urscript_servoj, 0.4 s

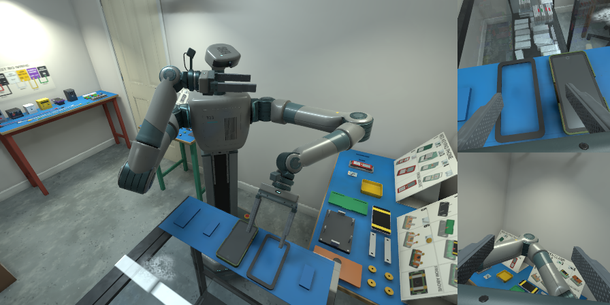R joints 84 14 -22 135 -98 72 36, 372 70 481, 12 99 -7, 99 -12 4, 128. L joints 98 40 -101 117 -119 49 49, 669 61 61, 52 -45 -73, -65 -76 0, 103. Torso joints 747. Base. Camera 1091 -116 688, -83 12 -55, 16 99 -2
servoj([1.4613, 0.2480, -0.3797, 2.3519, -1.7185, 1.2606, 0.6252]) # right
rq_move(0) # right
servoj([1.7103, 0.6986, -1.7637, 2.0351, -2.0750, 0.8563, 0.8562]) # left
rq_move(50) # left
set_torso([0.747])
set_base([0.000, 0.000, 0.0000])

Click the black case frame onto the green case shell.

servoj([1.4621, 0.2479, -0.3797, 2.3509, -1.7182, 1.2609, 0.6252]) # right
servoj([1.7325, 0.7607, -1.7903, 2.0022, -2.0074, 0.7995, 0.7494]) # left
